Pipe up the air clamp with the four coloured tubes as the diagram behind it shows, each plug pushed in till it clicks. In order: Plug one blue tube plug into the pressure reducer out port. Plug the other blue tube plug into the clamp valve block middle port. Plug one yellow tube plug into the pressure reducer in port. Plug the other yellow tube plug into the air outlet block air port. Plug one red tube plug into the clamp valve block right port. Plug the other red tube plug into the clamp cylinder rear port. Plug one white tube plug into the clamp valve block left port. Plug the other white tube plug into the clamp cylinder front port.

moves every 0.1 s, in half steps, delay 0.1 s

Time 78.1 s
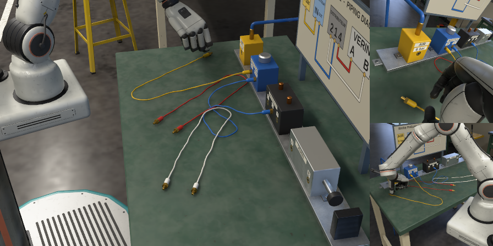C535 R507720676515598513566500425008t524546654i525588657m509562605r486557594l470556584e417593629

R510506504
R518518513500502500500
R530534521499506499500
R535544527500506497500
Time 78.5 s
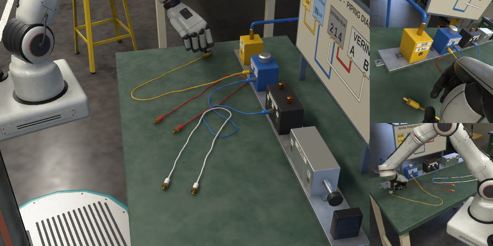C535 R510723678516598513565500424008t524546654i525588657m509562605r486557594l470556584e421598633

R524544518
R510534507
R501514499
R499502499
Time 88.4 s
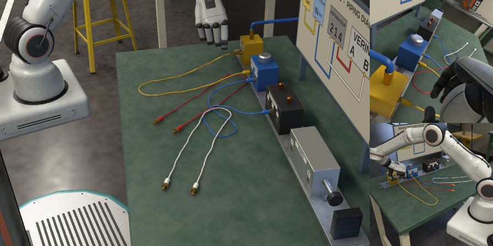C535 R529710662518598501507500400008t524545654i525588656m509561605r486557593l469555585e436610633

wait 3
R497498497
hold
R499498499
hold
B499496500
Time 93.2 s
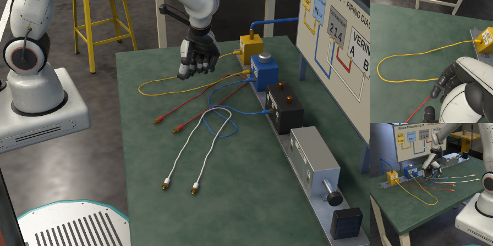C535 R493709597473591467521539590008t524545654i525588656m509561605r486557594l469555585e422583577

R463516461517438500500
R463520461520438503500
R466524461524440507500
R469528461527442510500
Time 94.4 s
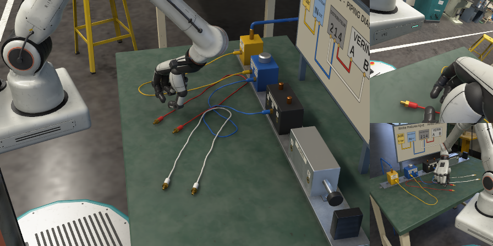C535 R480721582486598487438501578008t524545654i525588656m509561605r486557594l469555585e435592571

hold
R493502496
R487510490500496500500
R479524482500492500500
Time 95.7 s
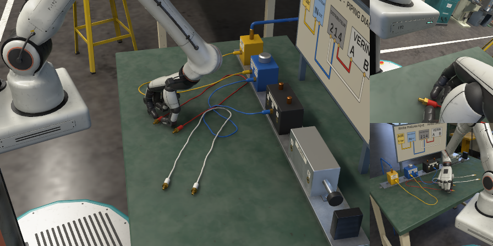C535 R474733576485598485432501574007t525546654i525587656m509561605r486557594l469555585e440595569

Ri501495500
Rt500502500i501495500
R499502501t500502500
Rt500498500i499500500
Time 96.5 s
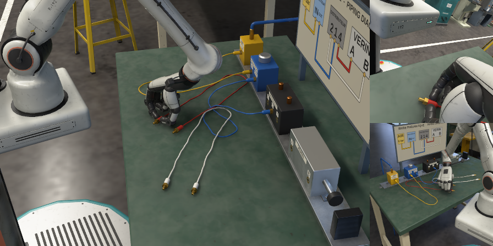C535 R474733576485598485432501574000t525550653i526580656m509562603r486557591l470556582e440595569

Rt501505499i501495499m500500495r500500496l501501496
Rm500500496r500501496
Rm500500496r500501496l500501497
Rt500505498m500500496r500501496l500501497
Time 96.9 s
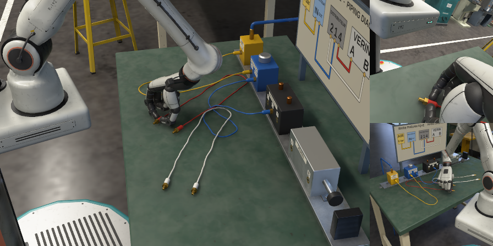C535 R474733576485598485432501574000t525551654i526579656m509562597r486558586l470557578e440595569

R499498499t500506498i501494497m500500496r500501496l500501497
R499488499t500509497i501492496m500500496r499501497l500501497
R500474500499502499500t501509496m500501497r499501497
R507448499496514496500t501510496i501491496m500501497r499502498l500501498
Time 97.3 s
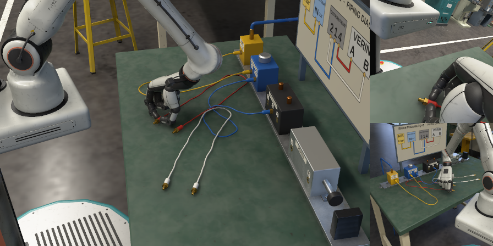C535 R474731576485598485432501574000t524552654i526579656m509562591r486559581l469559574e438594569

R516422496491528494500m500502498
R524406493486542492500r500502499
R531404491480554492500
R537412488480560494500
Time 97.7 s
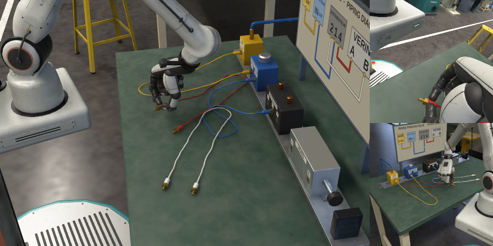C535 R479714575487597481453511587000t524552654i526579657m509564589r486561580l469560572e424585569

R540422488482562496500
R538440487484562499500
R541454487486564500500
R541470484487564501500
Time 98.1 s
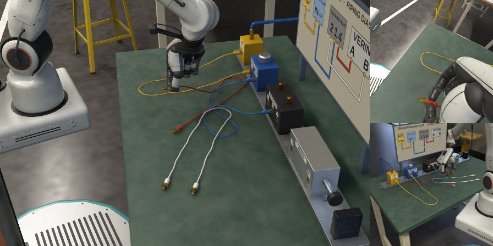C535 R487699572478595476498524597000t524552654i526579657m509564589r486561579l469559572e417581568

R542478483490564501500
R541488481494564500500
R541498481497564500500
R539502480497564500500
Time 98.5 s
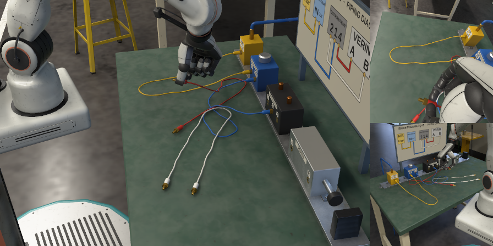C535 R496695569466593484544530585000t524552654i526579657m509564589r486561579l469559572e416581566

R539504480496564501500
R539504480496564501500
R538506481497564500500
R537506480499564501500
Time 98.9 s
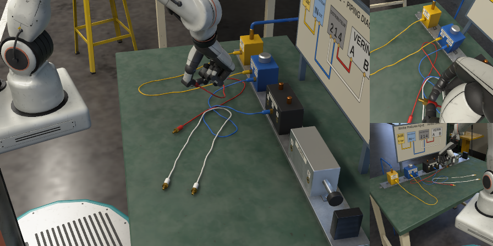C535 R504695566460591501577533554000t524552654i526579657m509564589r486561579l469559572e417582565

R535506479499564501500
R535508481497564500500
R534512483499566499500
R532514481497564497500
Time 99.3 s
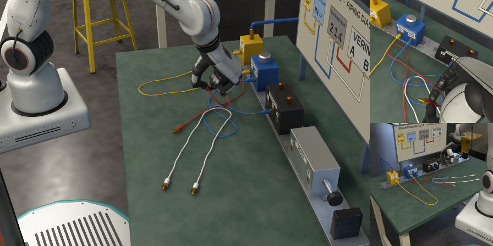C535 R513697563463591521593535511000t524552654i526579657m509564589r486561580l469559572e416581564

R531516480497564497500
R531520483497562494500
R530522484497562494500
R525524489496558496500
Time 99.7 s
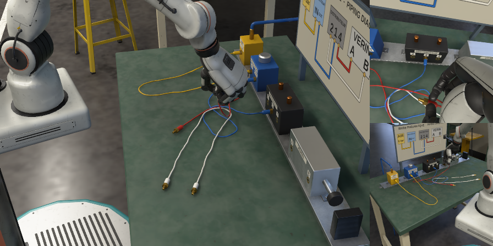C535 R521700559479591536588533466000t524552654i526579657m509564589r486561580l469559572e416581565

R523524489494552494500
R521526490493548496500
R520524491493546496500
R518524493493544496500
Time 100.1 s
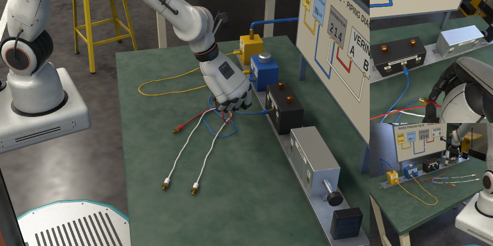C535 R528705557497592539569530434000t524552654i526579657m509564589r486561580l469559572e418582567

R518526493493542496500
R521526493491544497500
R524526493491548497500
R523528494490550499500
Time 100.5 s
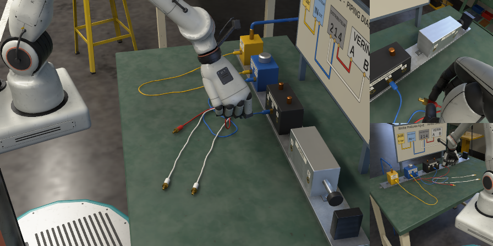C535 R534710555513593534544526414000t524552654i526579657m509564589r486561579l469559572e423584569

R524528493490550499500
R525528494490548499500
R518522496492538500500
R510514499494524500500
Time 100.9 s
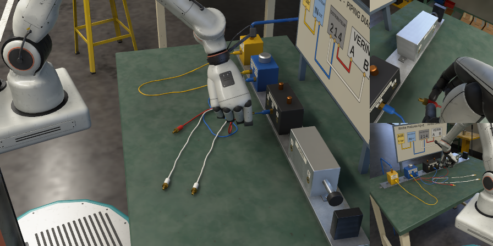C535 R540716553525594523510521403000t524552654i526579657m509564589r486561580l469559572e433590572

R504506499497512500500
hold
hold
hold
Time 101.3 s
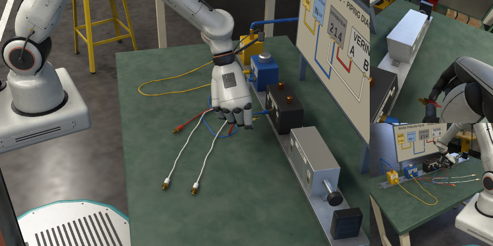C535 R542717553527594519502519402000t524552654i526579657m509564589r486561579l469559572e435591573

hold
hold
R497500503
hold
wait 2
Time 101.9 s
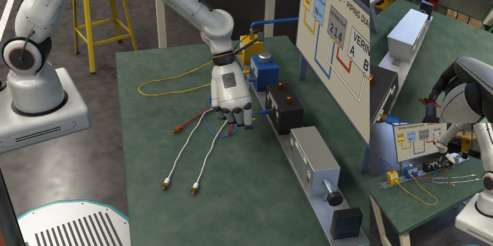C535 R542717553526595519502519402000t524552654i526579657m509564589r486561579l469559572e435591573

R508502500500500503500
R521508501499500507500
R541514504500500511500
R552514507500500511500
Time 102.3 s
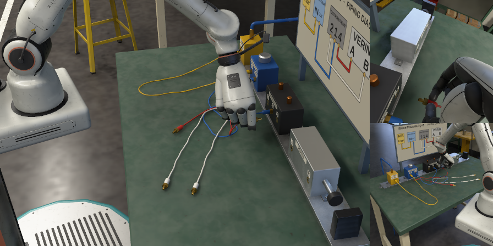C535 R546719553522596519501519402000t524552654i526579657m509564589r486561579l469559572e440596573

R547508507
R530502504500498503500
R513498501
hold
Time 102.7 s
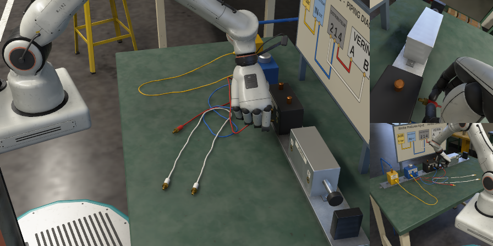C535 R553721554517597519501519402000t524552654i526579657m509564589r486561579l469559572e447602574

hold
hold
hold
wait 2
R500496500500502497500
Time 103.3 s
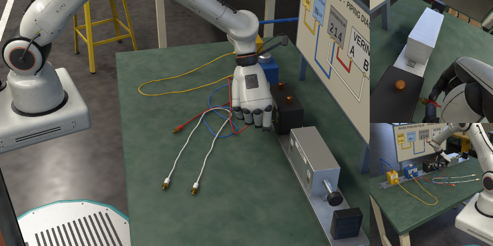C535 R554721554518597519501519402000t524552654i526579657m509564589r486561579l469559572e447602574

R503496500
R507496501
R510498501t503509496
R510498501
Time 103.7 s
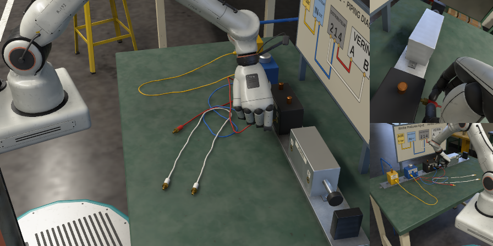C535 R555721554519596519500519402000t524552654i526579657m509564589r486561579l469559572e448602574

R510498501
R508498500
Ri502491495
hold
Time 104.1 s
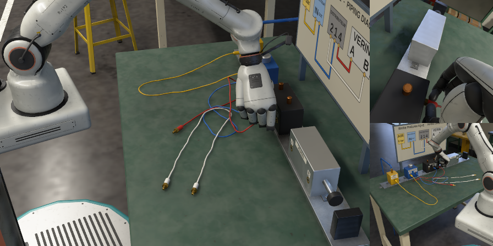C535 R557721555519596519500519402000t524552654i526579657m509564589r486561580l469559572e449604574

hold
Rt503511495i502489494
Rt503515493i502486492
R504496501
R507496501501500501500t504516493i503485492
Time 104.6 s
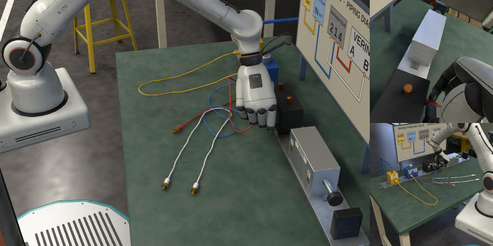C535 R557721555519596519500519402000t524552654i526578656m509564589r486561580l469559572e449604574

R510496501
R513496501500502500500
R514496503
R517496503
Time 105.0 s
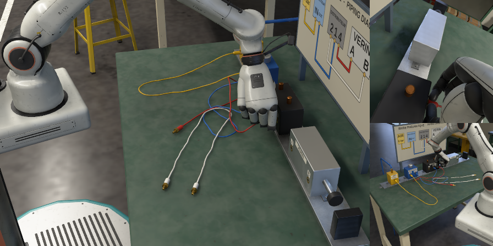C535 R558721555518596519499519402000t522553654i526578657m509564589r486561579l469559572e450605574

R518496504500500500500
R514496503
R514496503
Rt505515493
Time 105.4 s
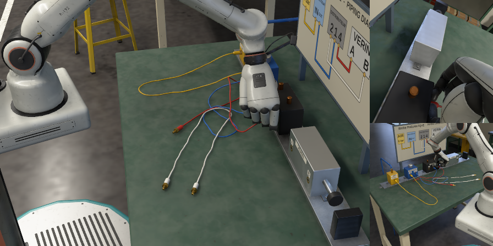C535 R559721555518596519498520402000t521553654i526578657m509564589r486561579l469559572e451606574

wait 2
R507496501
R500496500499496499500
R497498500499494499500
R494498500
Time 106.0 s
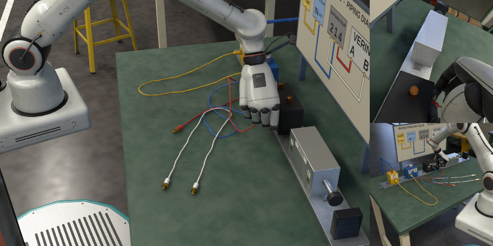C535 R559721555519596519500519402000t521553654i526578657m509564589r486561580l469559572e450605574

R494498500
hold
Rt503511495i502489494
Rt502506497i501493497m500500499r500501499
Rt503508496i502492496
R494498500t503510496i502490495
Rt503512495i502489494m500500501
R494498500t502512494i502488493
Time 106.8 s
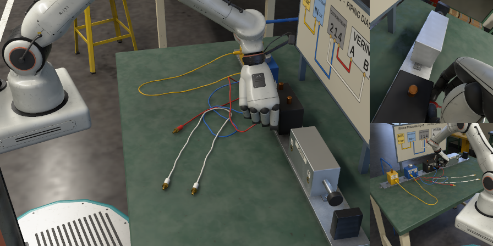C535 R559721555519596519501519402000t523552655i526578657m509564588r486561579l469559572e450605574

Rt503514493i503487492
Rt503515492i503485491
Ri502485492
Rt502512494i501489494
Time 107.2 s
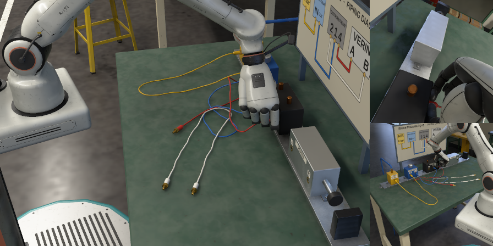C535 R558721555518596519501519402000t523552654i528578656m509564589r486561579l469559572e450604574

Rt500504498i500496498
R499498499t500499500i500501500
Rt500499500i500501500
Rt500498500i500502500
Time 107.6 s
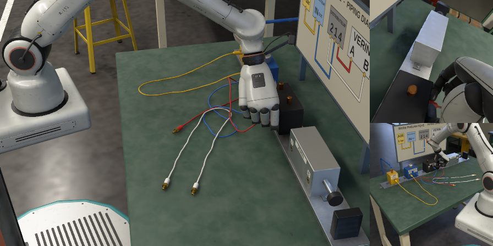C535 R558721555518596519501519402000t523550655i528579657m509564589r486561579l469559572e450605574

Rt500498500i500502500
R497496500t501494500i500507499m500499502r500499502l500499502
R490484499t501493501i499507500m500499508
R480472497t501497500i498505500m500497510r500497508l501497507
R460458495i498502500m500498510r500498505l501498504
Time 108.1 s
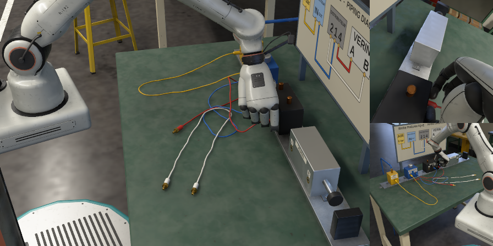C535 R557719555519596519501519402009t524544655i527586656m509563595r486560581l469558574e447602574

R442452493t500502499m499500508r500498509l501498507
R446460492t500501500r500499507l501499506
R462478493i499500500m500501503r500499506
R480492497l500500503
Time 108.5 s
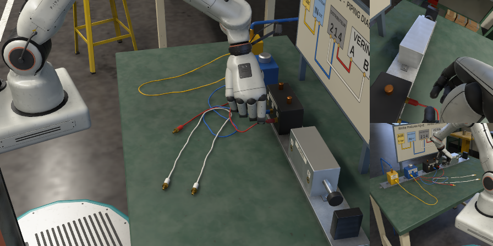C535 R547711553519596519501519402008t524545655i526588656m509562604r486557592l470555583e438593573

Rm500500501l500500501
hold
hold
B499496500
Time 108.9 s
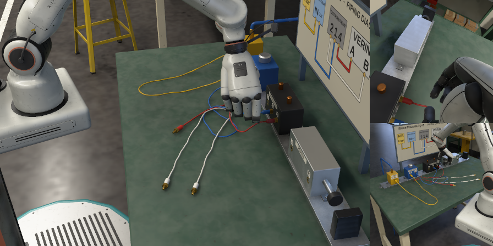C535 R546710553519596519501519402008t524545655i525588656m509562605r486557593l470555584e438593573

B495484500
B490471500
B488466500
B491472500
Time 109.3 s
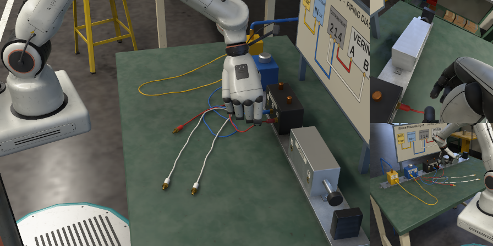C535 R547710544519597518501518402008t524545655i525588656m509562605r486557593l470555584e439593563

B495485501
hold
hold
hold
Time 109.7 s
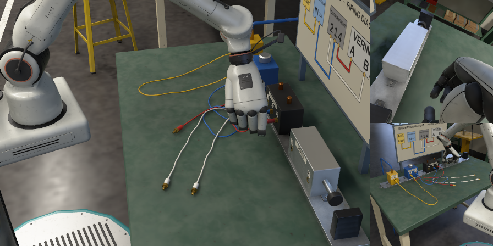C535 R547710539518596519501519402008t524545655i525588656m509562605r486557594l470555584e439593559

hold
hold
hold
hold
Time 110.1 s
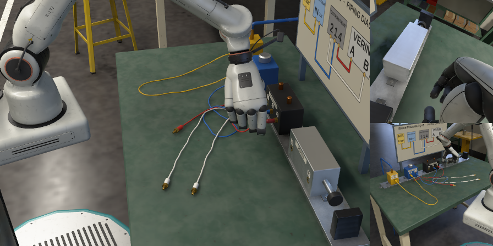C535 R548710539518596519501519402008t524545655i525588656m509562605r486557594l470555584e439593559

R496498501501494499500
R492498503504484499500
R484498504508472500500
R479498507511460503500
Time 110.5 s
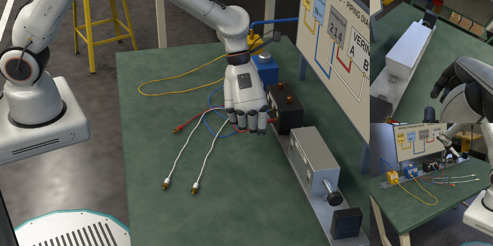C535 R546710540516596524513522403008t524545655i525588656m509562605r486557594l470555584e436591558

R476498510514448503500
R476498513514440503500
R475496511511440503500
R476496513511442503500
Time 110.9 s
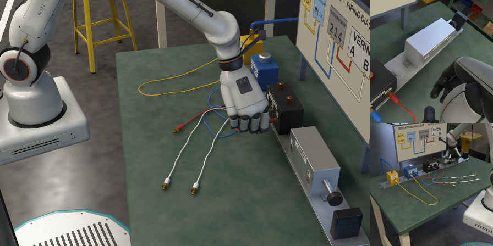C535 R540711543500594535550531419008t524545655i525588656m509562605r486557594l470555584e431588554

R477498514509444503500
R479496516507442504500
R476496519506438503500
R473496519504436501500
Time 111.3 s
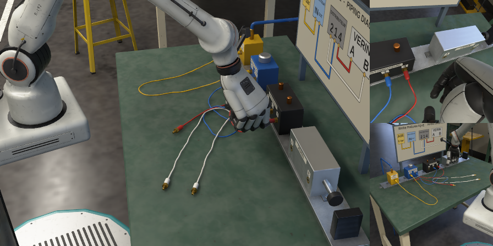C535 R535711546481592534578536449008t524545655i525588656m509562605r486557594l470555584e430587551

R472496520504436499500
R473496521503438497500
R472498523503436497500
R470496524503436497500
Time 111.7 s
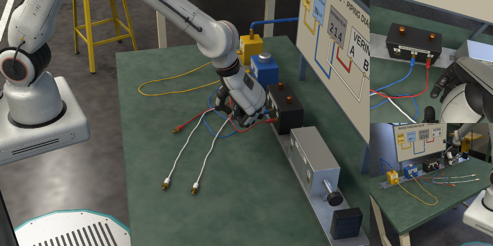C535 R528711550467592521593535491008t524545655i525588656m509562605r486557594l470555584e430587550

R469496523503436497500
R469496523504436496500
R469498523506436497500
R468498524504436499500
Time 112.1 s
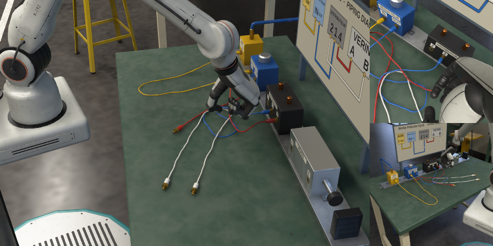C535 R521711554463593504587533536008t524545655i525588656m509562605r486557594l470555584e430588550

R468498524504436499500
R466498526504436499500
R466498523504436499500
R466498523506436500500
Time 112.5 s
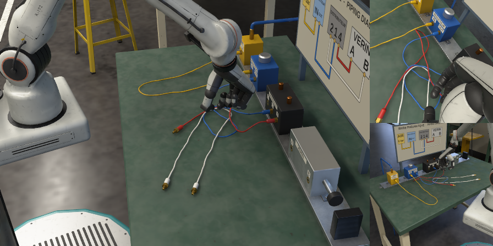C535 R515710558467594488561531573008t524545655i525588656m509562605r486557594l470555584e432588551

R465500521506438500500
R465504521508438500500
R463506520511436500500
R463510520511436500500
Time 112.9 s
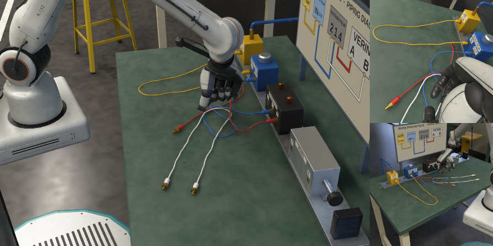C535 R508711562477595479520526594008t524545655i525588656m509562605r486557594l470555584e433589553

R465514519513438501500
R466516517516438504500
R466520517517440506500
R468522516518440507500
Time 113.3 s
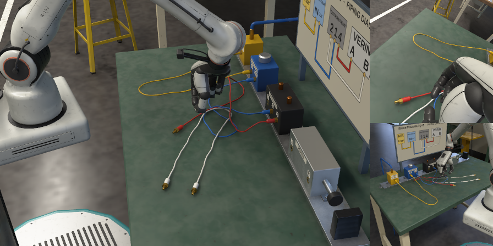C535 R502715566487597480474516595008t524545655i525588656m509562605r486557594l470555584e438592554

R470524513518444510500
R475522511514450511500
R482518510510464510500
R487510507507476507500
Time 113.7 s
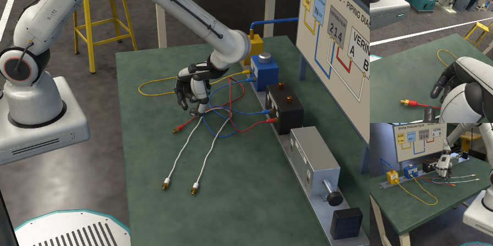C535 R497720568487598486441504581008t524545655i525588656m509562605r486557594l470555584e444597556

R492504503503488506500
hold
hold
hold
